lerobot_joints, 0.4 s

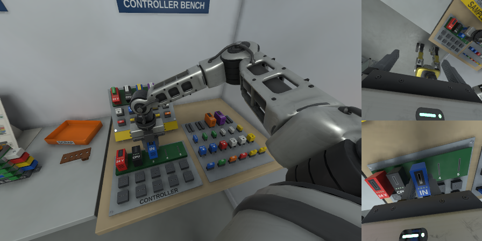R joints 101 34 -118 98 -83 68 78, 453 -153 68, 0 0 -100, -31 -95 1, 31. L joints 158 30 -123 83 -36 106 -136, 364 174 472, 0 0 -100, 0 -100 0, 110. Torso joints 395. Base. Head -36 38. Camera 110 -50 475, 64 -46 -62, -58 -81 0
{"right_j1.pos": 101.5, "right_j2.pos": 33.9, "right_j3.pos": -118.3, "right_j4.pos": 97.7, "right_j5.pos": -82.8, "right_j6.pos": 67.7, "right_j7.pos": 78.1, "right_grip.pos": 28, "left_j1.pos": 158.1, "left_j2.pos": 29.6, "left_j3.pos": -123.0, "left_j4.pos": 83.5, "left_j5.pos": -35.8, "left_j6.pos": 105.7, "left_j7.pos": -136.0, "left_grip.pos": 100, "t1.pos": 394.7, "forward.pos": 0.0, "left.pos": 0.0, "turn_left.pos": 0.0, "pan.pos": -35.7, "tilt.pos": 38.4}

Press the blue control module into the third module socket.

{"right_j1.pos": 100.4, "right_j2.pos": 32.9, "right_j3.pos": -118.4, "right_j4.pos": 97.3, "right_j5.pos": -83.6, "right_j6.pos": 66.7, "right_j7.pos": 79.0, "right_grip.pos": 0, "left_j1.pos": 158.1, "left_j2.pos": 29.7, "left_j3.pos": -123.0, "left_j4.pos": 83.5, "left_j5.pos": -35.8, "left_j6.pos": 105.7, "left_j7.pos": -136.0, "left_grip.pos": 100, "t1.pos": 394.7, "forward.pos": -0.2, "left.pos": 0.0, "turn_left.pos": 0.0, "pan.pos": -35.7, "tilt.pos": 38.4}
